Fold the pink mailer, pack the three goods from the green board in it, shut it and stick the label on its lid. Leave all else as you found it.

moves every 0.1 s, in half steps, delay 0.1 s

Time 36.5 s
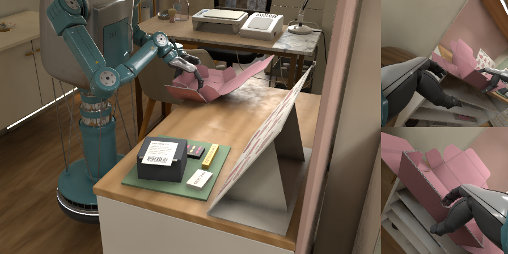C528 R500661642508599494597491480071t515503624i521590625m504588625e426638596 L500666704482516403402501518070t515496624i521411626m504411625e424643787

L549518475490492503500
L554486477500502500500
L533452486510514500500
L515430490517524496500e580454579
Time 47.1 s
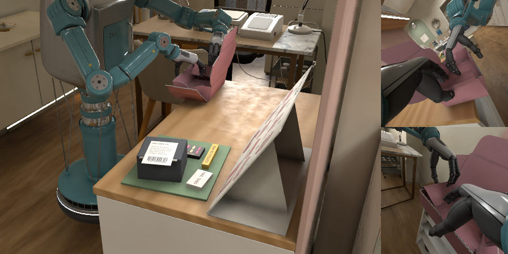C528 R501651655506592538599490509083t515498624i521595626m504596625e422639593 L524645668489593466513535593035t515478624i521428625m504427625e496621764

R483494460474514506500i500499500 L498508488521506491500
R483504470459522507500i500501500
R488512479452526508500i500503500 L501504502503500500500
R489516480452526508500 L500504500503500500500
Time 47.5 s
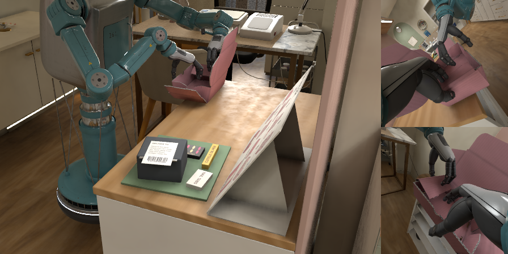C528 R497650647504598520600495500082t515498624i521594626m504596625e424636591 L524648665495597476523525594037t515479624i521428625m504427625e499619759

R491534486467520507500i500501499 L496512495519502498500m500501501
R496554493483510504500 L495522491538502492500e525468461
R499558496 L497534490544502490500
R499548498 L499542493536500491500
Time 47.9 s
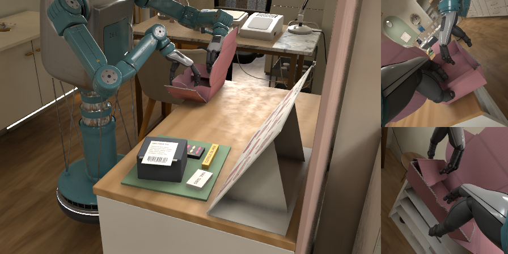C528 R495659643501600495599498486083t515498624i521596625m504596625e427637595 L524650665499600493525507596037t515480624i521428625m504427625e503614752

R500530503 L500536500523500494500m500502500
L501526504t500497500i500501500m500502500
L502522506507498502500t501492499i500504499m500505499
Ri500500501
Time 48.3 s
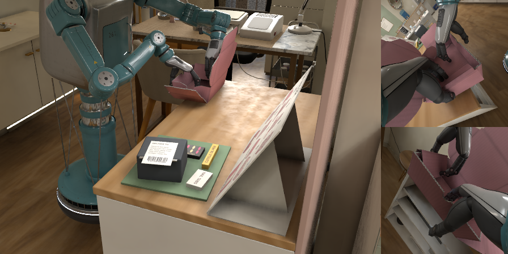C528 R495661643505600494599495486083t515498624i521596625m504596624e425638595 L523653664503600504526495596041t515482624i521428625m504424625e504613748

Rm501501502
Ri501501501 Lm500505500
Ri501501500m501502502 L508530506498502504500
L513542507491506505500
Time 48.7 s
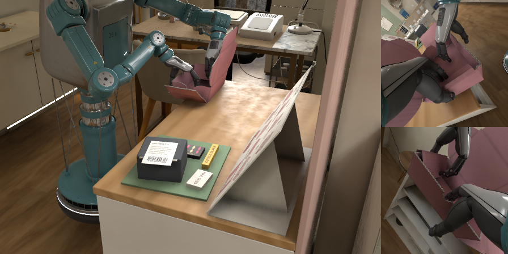C528 R495661643506600494599494486083t515498624i521596626m503596625e425638595 L523653664503600505526495596040t514481624i521429625m504424625e504613748

L513542510494504505500
L512536511
L511534514
Rm502502502 L510532515506498501500
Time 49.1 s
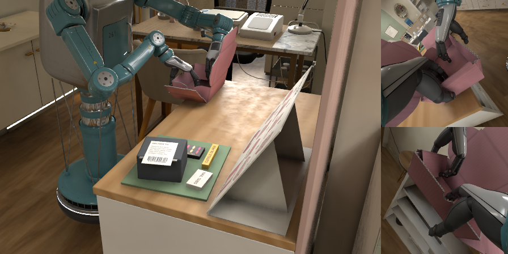C528 R495661643506600494599494486084t515498624i521597626m504596625e425638595 L524655663500600497530502595040t515481624i522428624m504424625e502615749

L511532517504498502500
L512530518500498503500
L511530520498498504500
L511530520497496503500
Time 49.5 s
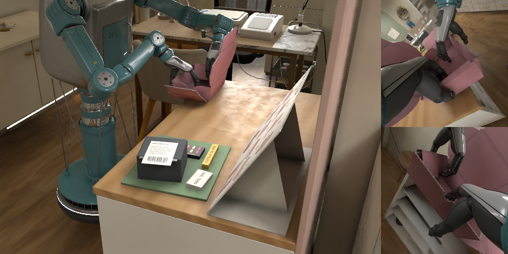C528 R495661643506600494599494486084t515498624i522597626m504596625e425638595 L524655664499600493530507595040t516478624i522425625m504421626e502617751

L511528520497496503500i499507500
Ri500500499 L511526520498498504500
L511526517500498503500
Rm501503502
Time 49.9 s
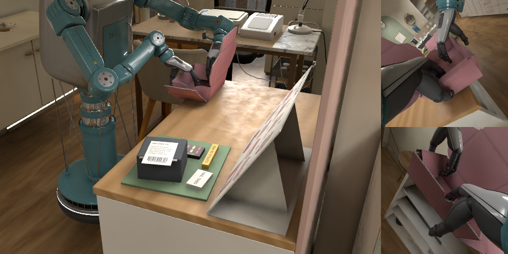C528 R495661643506600494599494486083t515498624i522596625m504596625e425638595 L525656665497599486530514594040t515476624i522422625m504419626e500619754

hold
Ri500500501
hold
L511524514504498502500
L510522515500498503500
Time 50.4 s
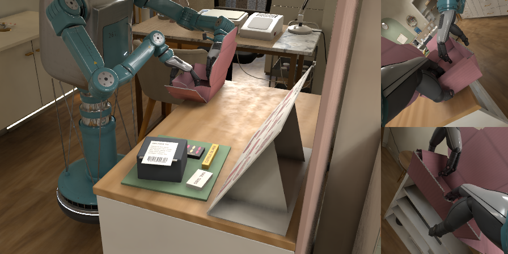C528 R495661643506600494599494486084t515498624i522597625m504596625e425638595 L525656665497599485529515594040t515475624i522422626m504419627e500619754

Rm500503502 L509522514497498503500
Rm500501502 L506522511497498503500
Rm499500502 L505520509
hold
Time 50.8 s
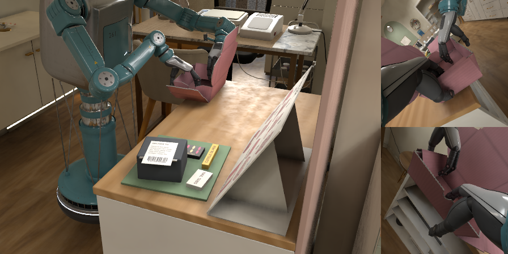C528 R496661644506600494599494487085t515498624i522597626m505599625e425638595 L525656666495598481529520594039t515476624i521423626m504421626e499620756

Rm499499502
Rm498498502
hold
Rm498497502 L502520506509500498500
L503520503516500497500
Rm498496501 L503522500520498496500
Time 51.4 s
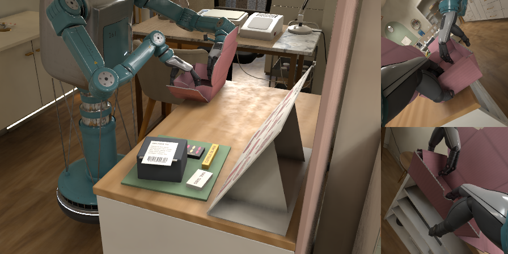C528 R496661644506600494599494487085t515498624i521597626m505599625e425638595 L525656666496598482529518594039t515477624i521424625m504421626e500619755

L502524499522498495500
Rm498495501 L502524499522500495500
L500524500523500497500
Rm498494502 L503524503519498498500
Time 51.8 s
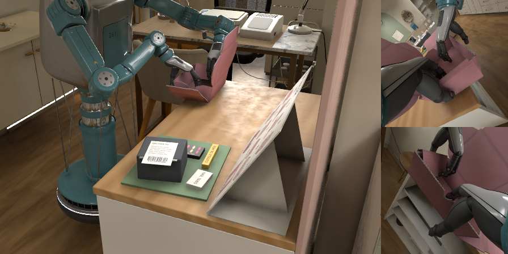C528 R496661644506600494599494487085t515498624i521597626m504599625e425638595 L525656665499600494529506595040t515480624i521426625m504423625e502616751

hold
Rm498494502
Rm498493502
Ri500499500
Ri499499499m498492502
L505522509
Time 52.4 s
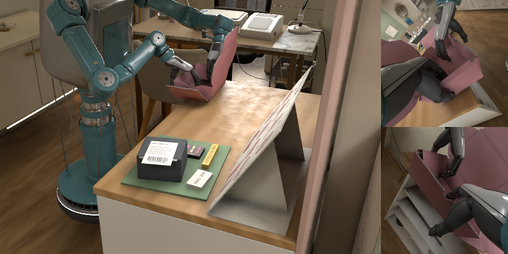C528 R496661644506600494599494487085t515498624i521596625m504598625e425638595 L525656665500600498529502596041t515481624i521426625m504424625e502616750

L504522512
Ri500501500m499492501
L506524513
Rm499491502 L506524513
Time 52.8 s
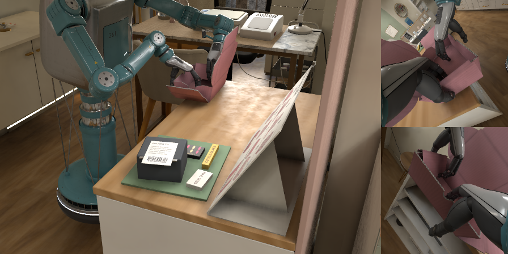C528 R496661644506600494599494487084t515498624i520596625m504598625e425638595 L525656665500600497529502596041t515480624i521426625m504424626e502616750

L507522515501498502500
L507522515494498502500
Rm498490502 L507522515491500505500
L506520513491500505500
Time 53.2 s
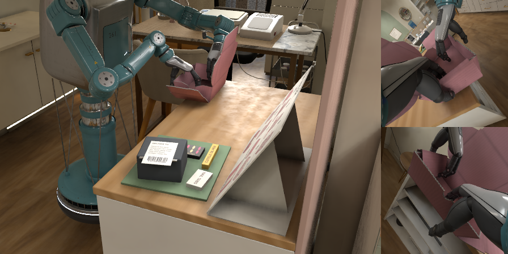C528 R496661644506600494599494487084t515498624i521596625m504598625e425638595 L525657665498600491529510595040t515478624i521424625m504422626e501618752

L506518513494498502500
Rm498490501 Lt500494499i500510499m500508498
Lt501494499m500510497
L505516509t501496500m500509498
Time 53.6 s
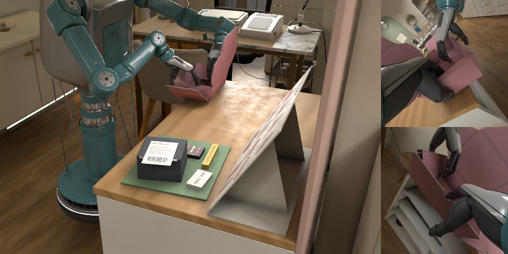C528 R496661644506600494599494487084t515498624i521596625m504597625e425638595 L525657666497599486529514595040t515477624i521423626m504421626e500619754

Rt500501500i501497500m499492501
R497514497t500507500i501491501m500491501
R500504500500504510500t500512500i500486501m500487501
R504494502502506509500t500511500i500486500m500487500
R507486505t500511500i500489500m500488500
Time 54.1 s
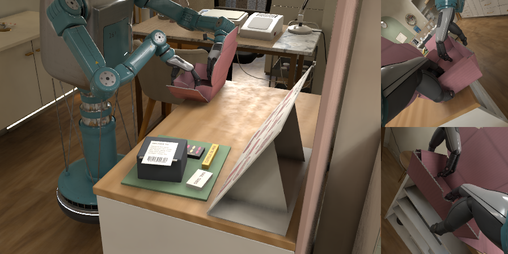C528 R496660644503600494599496485063t515508625i521585626m504587626e427638596 L525657666497599487529514595040t515478624i522424626m504422626e500619754

R510480515513504500500t500510500i500490500m500489500e509494505
R513478525526504491500t500509500i500495500m500495500 Lt500493499i499507499
R514478530534504485500t500502500i500495500m500495500
R514480533536504484500t500502500m500496500
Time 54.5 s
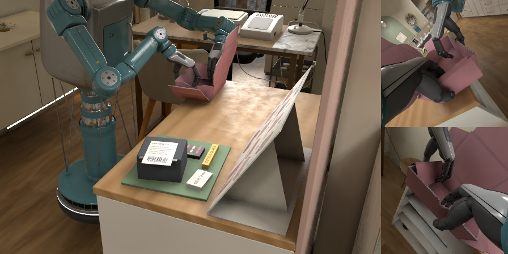C528 R498656648507600507598494482045t515518625i521576625m504578625e428637597 L526657666497599487529513595040t516479624i521425625m504423626e500619754

R513480535534504485500t500503499i500496499m500497499 Lt500491498i500508499
R515482537530502486500t499500500i500499500m500499500 Lt500490498i500509499
R519488542520502489500t500501500i500501500m500499500 Lt500489498i500510499m501507498
R521494545 Lt500488498i500510498m501508498
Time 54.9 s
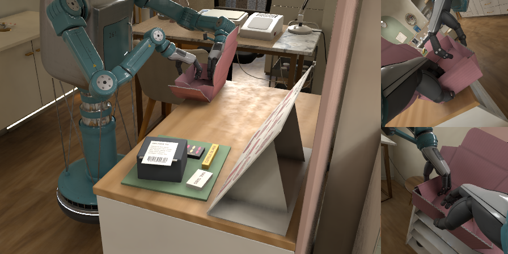C528 R502651658519594530597488478041t515519624i521574625m504575625e424642601 L526657666497599487529513595040t515479624i521425625m504423626e500619754

R518502535 Lt500487497i500511498
R512504518
R508506506 Lt500485497i499512498m500509498
R508508504
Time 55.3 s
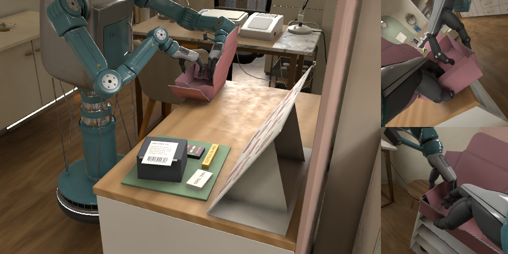C528 R505652663519593530597488477040t515519624i521575625m504574625e427642605 L526657666497599487529513595039t516478624i522426625m504423626e500619754

R509508505 Lt500483497i499513498m500510498
R508508506 Lt501482496i500514497m500510497
R505506503
Lt501480495i500515497m500511497
